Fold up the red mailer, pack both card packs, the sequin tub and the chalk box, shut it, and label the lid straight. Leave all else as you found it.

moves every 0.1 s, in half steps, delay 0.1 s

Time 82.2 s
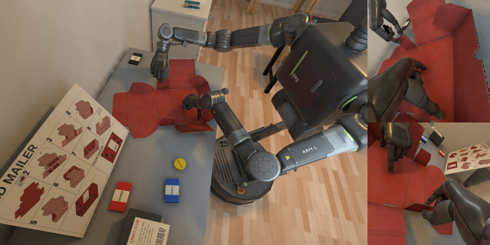C556 R485667428498599490484489402002t515534625i516559626m506544574r490540566l479539560e561630467 L525681392499600501562502422074t514515622i514396624m507456574r490460566l478461559e576635302

Rt500506500i501494499 Lt503493503i501499500
R504496497t501506498i502492497r500500499 Li502501501
R511492494t502517493i503482492m500500497r500500497l500500498 Li502503501
R521488492t504527486i505473486l501500497 Lt504492503i502504502
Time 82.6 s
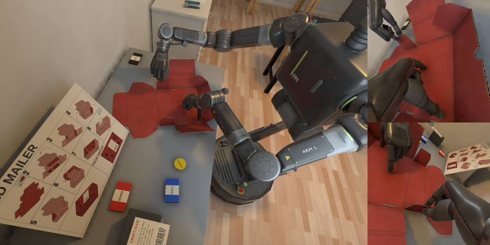C556 R485667428498599490484490402000t515539625i517553626m507544574r490540566l479539559e562631468 L525681392499600501562501422074t514515622i515395624m507456574r490460566l478461559e576635302

R528486497t505529485i506472485m500500497r500500497 Li501505502
R535486502i506472485m500500497r500500497l501501497 Lt503491503i501506502
R539488505t506527487m500500497r500500497 Lt503490503i501507501
R546494506500500498500m500500497r500500497l500500498
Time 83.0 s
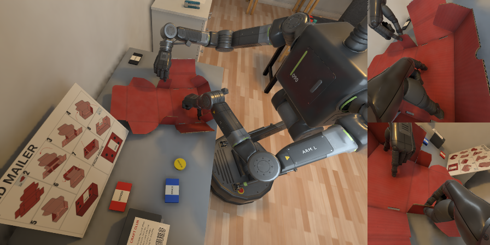C556 R491665427498599490484490402000t513542624i516553625m507544570r490540562l479540556e567633472 L525681392499600501562502422074t515515622i517397624m507456574r490460566l478461559e576635302

R552498505m500500497r500500497l500500498 Lt504489504i499507502
R554506505 Lt504488504i498509502
R556516507m500500497r500501497l500501498 Lt504487504i498510503
R554528507 Lt504487504i497512502
